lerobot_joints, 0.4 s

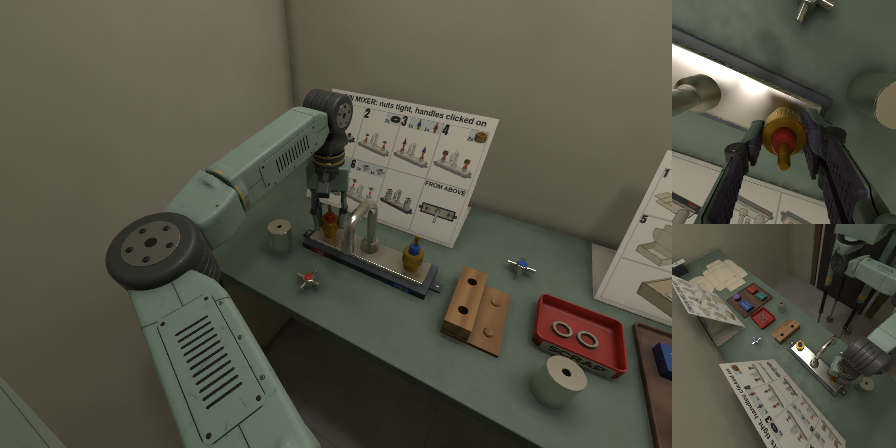R joints -76 98 81 80 84 100 152, 700 345 75, 0 0 -100, -40 92 0, 39. Torso joints 584. Base. Head 31 40. Camera 229 44 524, 66 40 -64, 52 -86 0
{"j1.pos": -76.4, "j2.pos": 97.7, "j3.pos": 81.3, "j4.pos": 79.7, "j5.pos": 83.8, "j6.pos": 99.7, "j7.pos": 152.0, "grip.pos": 33, "t1.pos": 583.8, "forward.pos": 0.0, "left.pos": 0.0, "turn_left.pos": 0.0, "pan.pos": 31.2, "tilt.pos": 39.6}

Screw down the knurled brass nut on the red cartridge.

{"j1.pos": -76.4, "j2.pos": 97.7, "j3.pos": 81.3, "j4.pos": 79.7, "j5.pos": 83.8, "j6.pos": 99.7, "j7.pos": 152.1, "grip.pos": 45, "t1.pos": 583.8, "forward.pos": 0.1, "left.pos": 0.1, "turn_left.pos": 0.0, "pan.pos": 31.1, "tilt.pos": 39.6}
